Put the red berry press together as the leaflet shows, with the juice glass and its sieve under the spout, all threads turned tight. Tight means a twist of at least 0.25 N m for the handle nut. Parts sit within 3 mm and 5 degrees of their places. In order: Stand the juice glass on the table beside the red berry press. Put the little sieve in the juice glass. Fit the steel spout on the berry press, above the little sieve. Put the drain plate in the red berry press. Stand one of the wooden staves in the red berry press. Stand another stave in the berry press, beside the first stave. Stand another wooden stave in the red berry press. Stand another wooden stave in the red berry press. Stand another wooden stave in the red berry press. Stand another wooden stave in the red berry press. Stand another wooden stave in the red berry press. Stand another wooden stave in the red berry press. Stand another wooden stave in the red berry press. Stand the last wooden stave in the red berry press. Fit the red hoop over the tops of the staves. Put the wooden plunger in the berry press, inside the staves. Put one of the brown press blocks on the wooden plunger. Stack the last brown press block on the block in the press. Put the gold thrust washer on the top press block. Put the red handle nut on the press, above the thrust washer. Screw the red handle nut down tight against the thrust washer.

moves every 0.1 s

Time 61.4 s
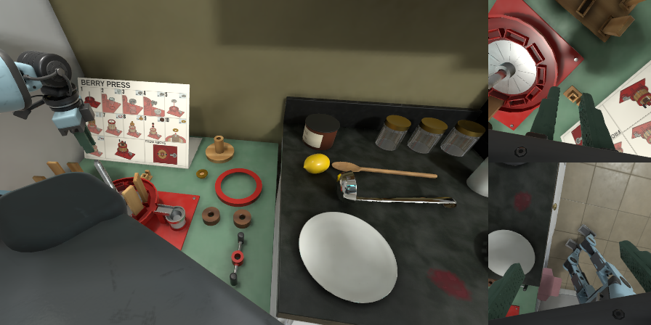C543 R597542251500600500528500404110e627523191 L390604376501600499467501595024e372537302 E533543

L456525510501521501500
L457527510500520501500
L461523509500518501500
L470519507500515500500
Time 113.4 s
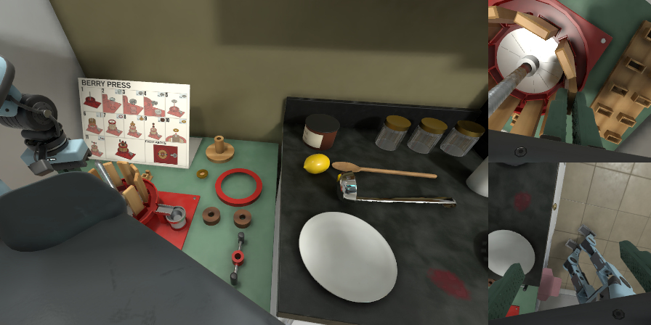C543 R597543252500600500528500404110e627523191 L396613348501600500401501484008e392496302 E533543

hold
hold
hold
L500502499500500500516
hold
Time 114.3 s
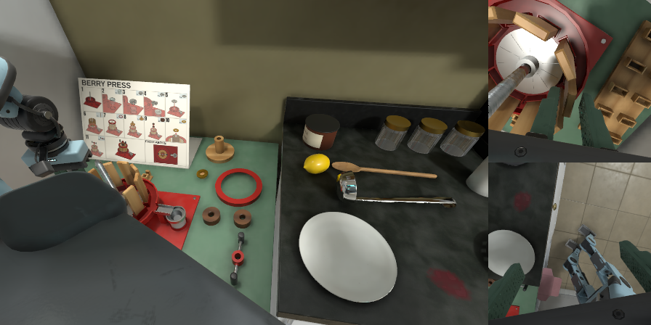C543 R597543252500600500528500404110e627523191 L396613348501600500401501484024e392496302 E533543

L502484499500499500513
L513481490500498500500
L527482481500497500500
L536487475500496500500e515480488
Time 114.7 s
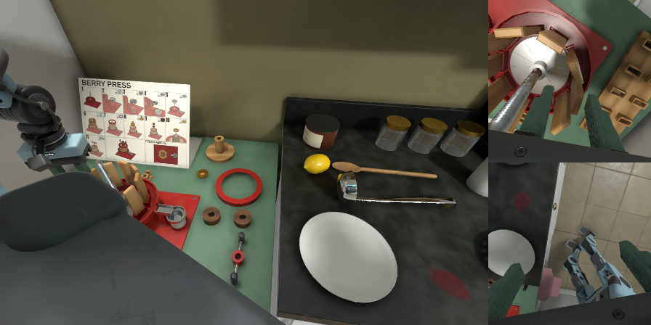C543 R597542252500600500528500404110e628523191 L402606344501600500402501481037e397489298 E533543

L541491473499495500500e509486488
L545494479499494500500e506492493
L548496486500494499500e506497501
L549498496500495499500e504503510
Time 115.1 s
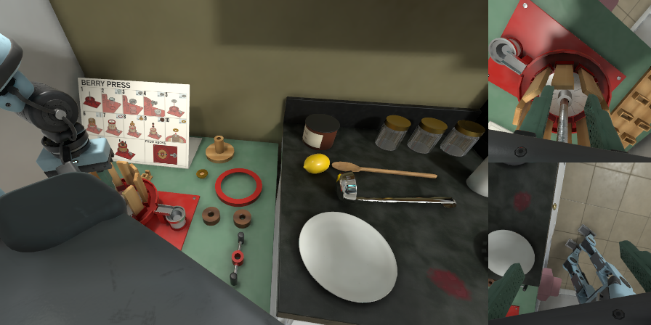C543 R597542251500600500528500404110e627523191 L421603334500600500404500473037e401484295 E533543

L551499504500495500500e501511518
L551501510499494500500e499518525
L550501513499494499500e499522528
L548500514500495499500e503523529
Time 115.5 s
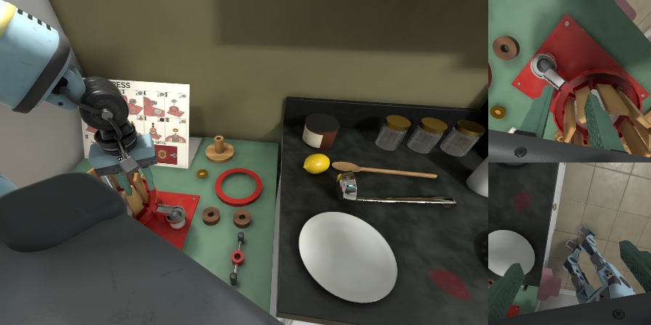C543 R597542251500600500528500404110e627523191 L443602337500600499406500466037e401491305 E533543

L549501514500495500500e511522532
L548504516501494500500e521519532
L546509518501494499500e524519531
L540518521500494499500e530520531
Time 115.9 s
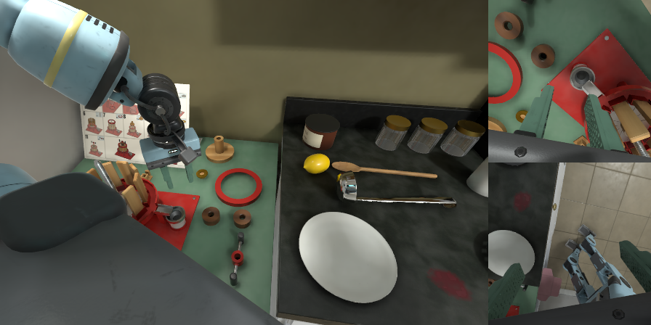C543 R597542251500600500528500404110e627523191 L464604343499600500409499458037e410500319 E533543

L531527524500494499500e528526530
L522537525500495500500e525531528
L515542527501495500500e520537526
L511543528501495499500e519536521
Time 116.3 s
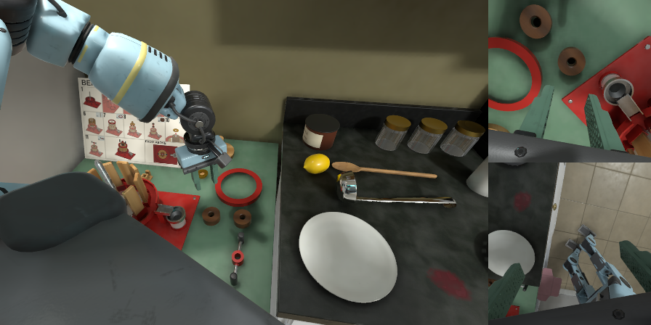C543 R597543252500600500528500404110e627523191 L475619354499600499414499450037e422513332 E533543

L510541528501495499500e522531517
L510542527501495500500
L511541526501495500500
L509534522501497499500
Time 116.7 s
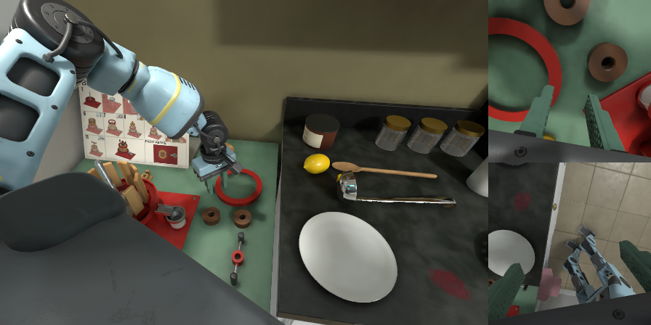C543 R597542252500600500528500404110e627523191 L480637366499600499418499443037e433528339 E533543

L506525517501498499500
L503514510
hold
L500500500500500500500
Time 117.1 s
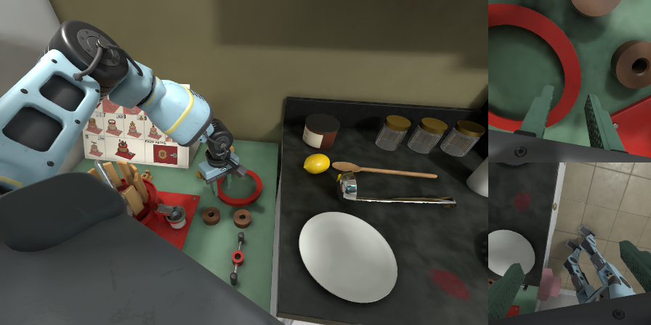C543 R597542252500600500528500404110e627523191 L482644371500600500419500441037e437534340 E533543

hold
hold
L499508500
L498515500
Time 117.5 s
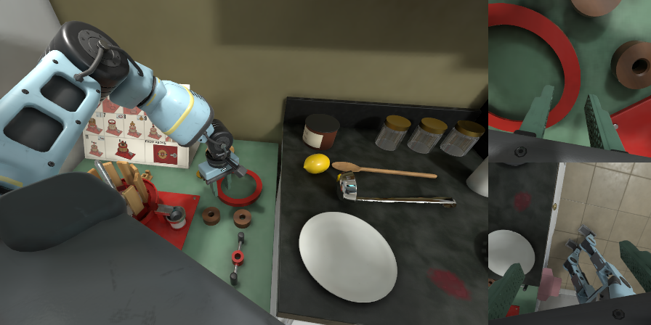C543 R597542252500600500528500404110e627523191 L481645371500600500419500441037e438535341 E533543

L498518500
L500516500
L500509500
L500503500
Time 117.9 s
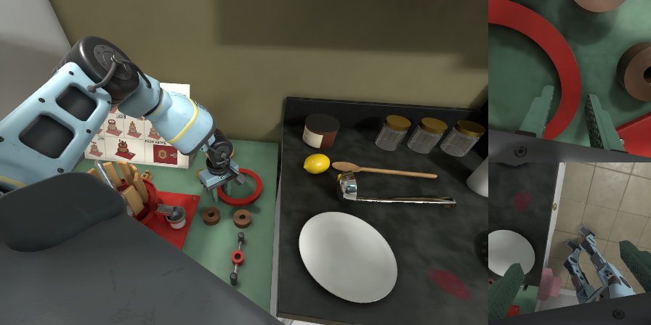C543 R597542252500600500528500404110e627523191 L481652370500600499419499441037e439539341 E533543

hold
L500500500501500500463
hold
L500500500500500500500
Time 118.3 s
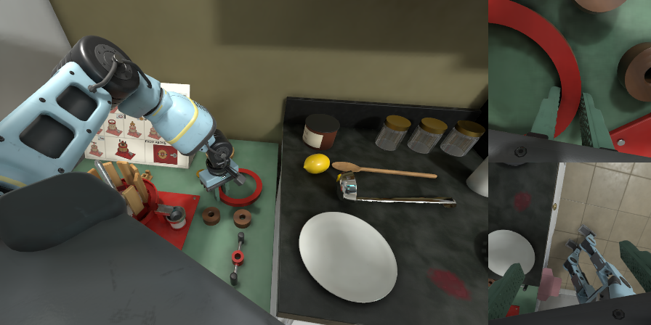C543 R597542252500600500528500404110e627523191 L481652370500600500420500441019e440539341 E533543

hold
hold
hold
L500494500
L499486500500501500500
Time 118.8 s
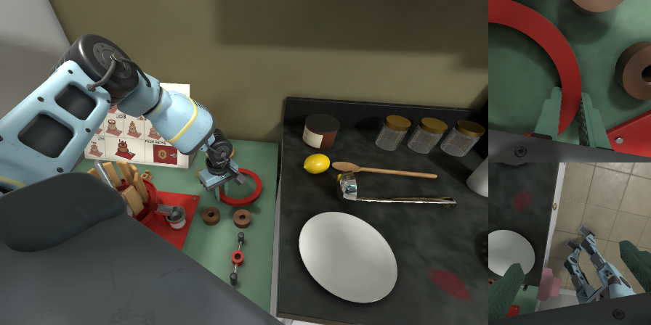C543 R597542251500600500528500404110e627523191 L481650370499600500419499441019e440538341 E533543

L494471501500507499500
L486458500500514499500e468474493
L480452500500520499500e462473490
L477452499500523500500e460476487
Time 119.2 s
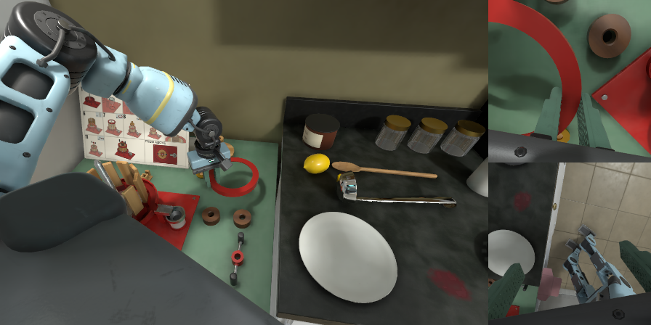C543 R597542251500600500528500404110e627523191 L474632370500600500407500462019e428528338 E533543

L476451499500525500500
L476453499500525500500
L476452500500525500500
L476452499500524500500
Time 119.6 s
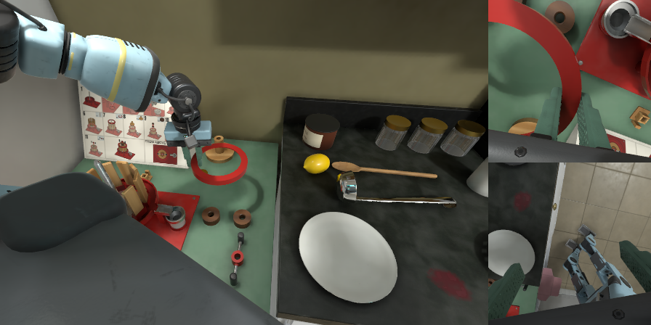C543 R597542251500600500528500404110e627523191 L463611370500600500400500499019e411520331 E533543

L476452499500524500500
L475452500500525500500
L472455499499526500500e466506480
L467460499499527500500e465514480
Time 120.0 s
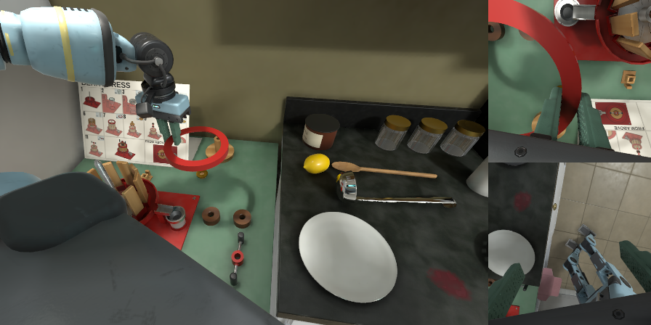C543 R597542252500600500528500404110e627523191 L451591370500600500408499538019e396519322 E533543

L459470500500527499500e465521479
L451481499500527499500
L447491498499527500500
L447497498499526500500
